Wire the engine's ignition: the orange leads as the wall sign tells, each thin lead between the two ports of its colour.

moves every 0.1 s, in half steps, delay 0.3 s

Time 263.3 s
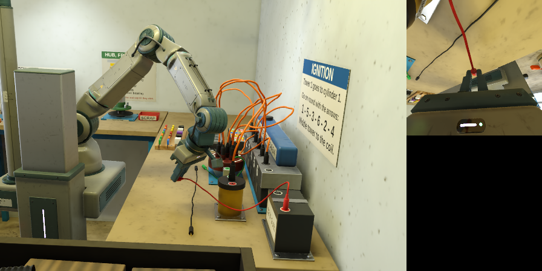C515 R484603515460587529442500418011e463507556

R512474486489470477500
R514476484491472477500
R516476485492472477500
R520480485494472477500
R524480486494472475500
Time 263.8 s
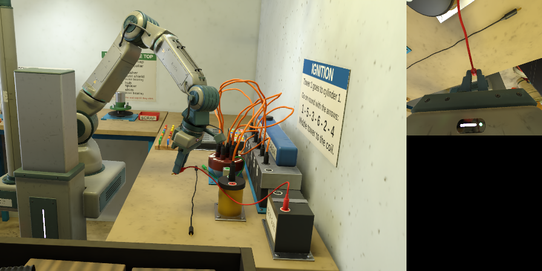C515 R486595510475597508468500405011e447495561

R528482486496472474500
R530482485496472476500
R532484487498472476500
R535484489500472474500
R534486487502472473500
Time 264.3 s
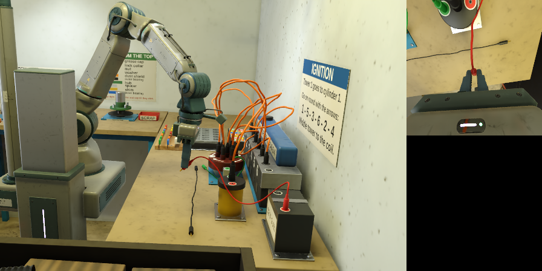C515 R493589506496600500494500400011e438490559

R537488488502472475500
R539490490502472475500
R541490490504472475500
R541492490507472477500
R541496492509472476500
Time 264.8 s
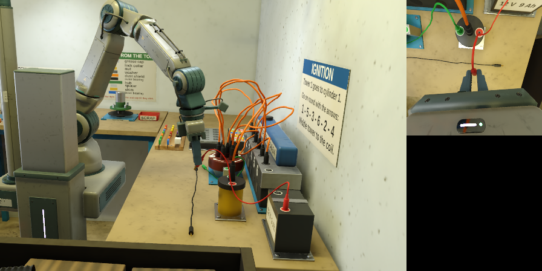C515 R503586503519598504520500402011e434488555

R542498494509472476500
R540500494511472476500
R542502496513472476500
R542506498513472478500
R538510498513472480500
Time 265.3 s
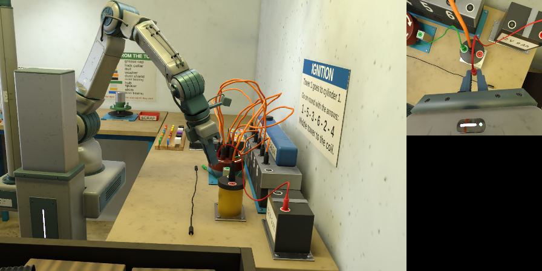C515 R514585501536591518545500411011e437491547

R535516501513474482500
R527518504512478484500
R521520507510482488500
R513518506507486491500
R509516505505492493500
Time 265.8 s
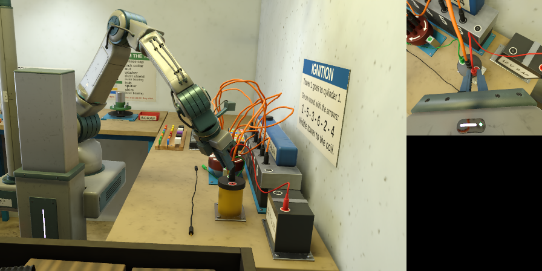C515 R524588501545581539565500424011e445498536

R503508504504496497500
hold
R500500500
hold
hold
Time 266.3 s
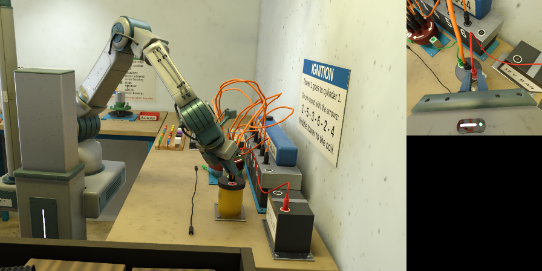C515 R526591502545577545571500429011e448501532

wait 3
R500506500
R500514500
R500516498
R500512498
R498510500
R498512502
R500512500
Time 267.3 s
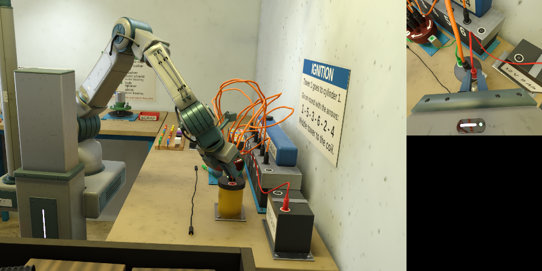C515 R526594502545577545570500429011e449502531

R500512500
hold
hold
hold
R500512500
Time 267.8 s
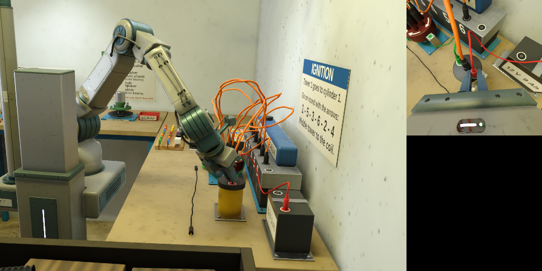C515 R526597502546577546571500429011e450503530

R500522500
R500526500
R500528500
hold
hold
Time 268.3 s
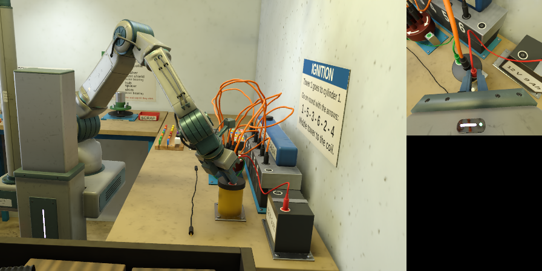C515 R526598502546576546570500429011e450504529

R500512500
R500500500
R500498500
hold
hold
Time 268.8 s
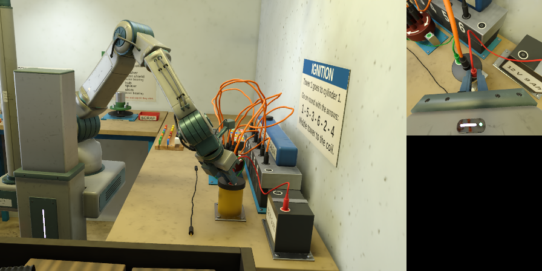C515 R526598502546576546571500429011e450504530

R500498500500500500510
R500498500500500500505
hold
hold
hold
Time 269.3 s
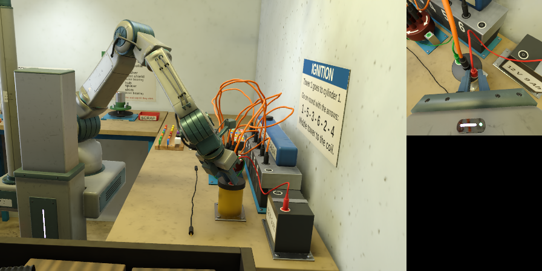C515 R526598502545577545571500429020e450503530

hold
R495494497
R493488493
R488480488
R481474483498498500500
R470474472495496505500
R460478464489492510500
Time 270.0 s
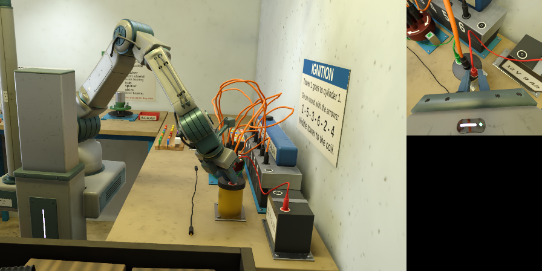C515 R525596501545577545571500429016e449503530

R458486464482486517500
R461492469477482522500
R467500481475480522500
R474506488473480520503
R481510493471480521500
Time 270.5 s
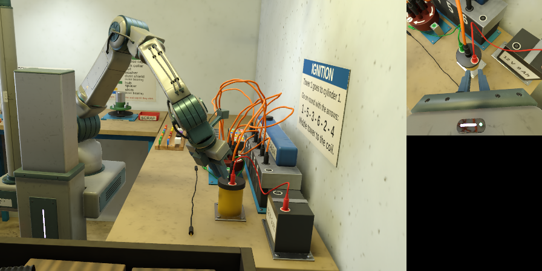C515 R517591493537583541575500433016e446501531

R485510496470480519500
R486514498470482519500
R486514500470482517500
R488516504470482517500
R490516503468480515500
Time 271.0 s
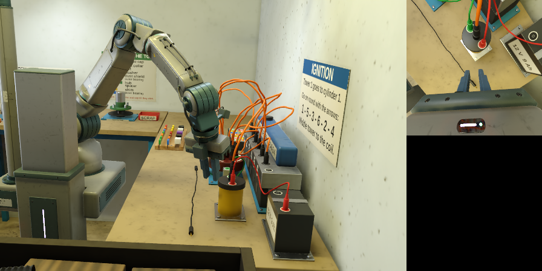C515 R510593490512597521587500450019e449499539

R490516503468480513500
R493514505467480511500
R491514505467482511500
R491516505467482511500
R490518503467482509500e510504555
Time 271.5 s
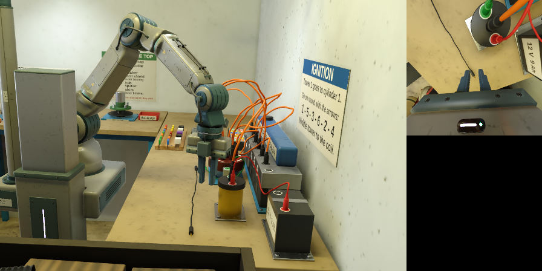C515 R507597491498600493594500466019e451498550

R490518503467480507500
R491518505467480507500
R488520504466482505500
R488524502464482505500
R486526502464482503500
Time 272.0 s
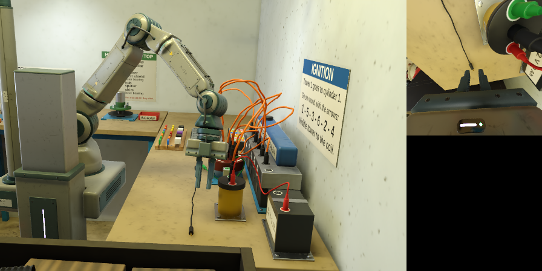C515 R505601492494592462599500483019e453499564

R484528502468482501500
R482530501470482501500
R482530499474484500500
R484530498478488499500
R485526496484492498500
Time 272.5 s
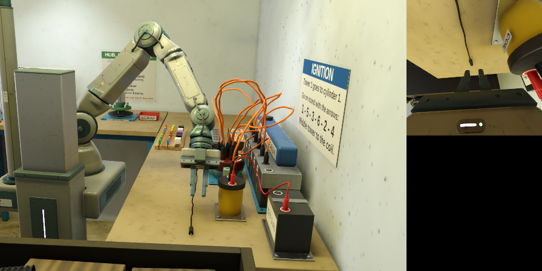C515 R501608492500576435600500500019e459508585

R490520498488494500500
R494510499
hold
hold
hold
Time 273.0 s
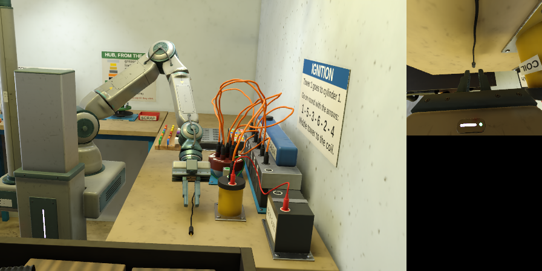C515 R497615492507565424600500510019e466521600

hold
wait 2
R502506486498502500500
R502514471498504500500
R504524457500508500500
R504528449500508500500
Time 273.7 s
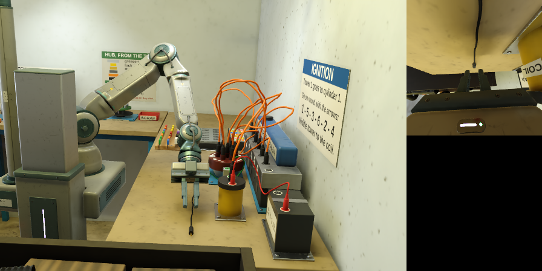C515 R497615492507565424600500510019e467522599

R505524453500506500500
R505520465500504498500
R502516475
R499518482
R500516490
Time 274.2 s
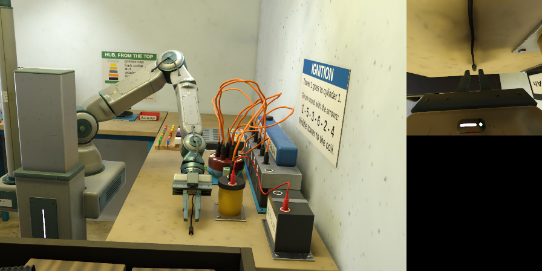C515 R498621480502564423600501504019e475528590

R501510494
R500504498
hold
hold
R500502498500500502481
